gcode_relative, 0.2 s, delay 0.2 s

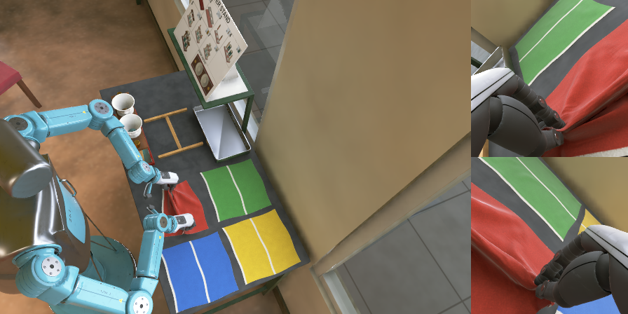R 492 -122 41, 1 0 -100, 100 0 1, 0, tips 13 42 124, 21 51 125, 4 54 124. L 493 64 40, 0 1 -100, -100 0 0, 0, tips 12 -38 123, 22 -47 125, 4 -53 123. Base. Camera 347 -605 1500, 28 42 -86, 91 -39 10

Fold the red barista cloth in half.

T1 G91 G1 X0.5 Y-0.1 Z8.2 A0.1 B-0.7 C0.0 S0.0
T2 G91 G1 X0.2 Y-0.2 Z8.2 A-0.1 B-0.9 C0.0 S0.0
